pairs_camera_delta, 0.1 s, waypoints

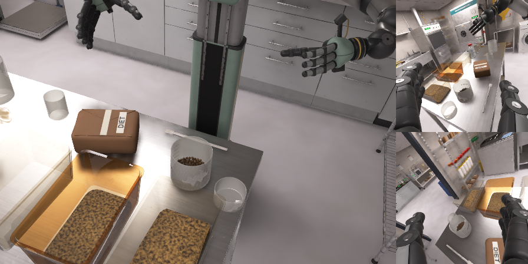R -222 -268 931, 33 85 -41, -92 39 8, 126, tips 0 -75 145, 23 74 147, 0 74 147, -23 74 147. L 259 -193 962, -98 17 -8, -14 -38 92, 126, tips 0 76 145, 23 -74 147, 0 -74 147, -23 -74 147. Camera 857, 6 -73 -68

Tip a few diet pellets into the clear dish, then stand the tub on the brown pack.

R: position x=+0 y=+0 z=+0 rotation rx=-0.1 ry=+0.0 rz=+0.0 | L: position x=-37 y=+21 z=+37 rotation rx=+4.2 ry=-9.3 rz=-5.8
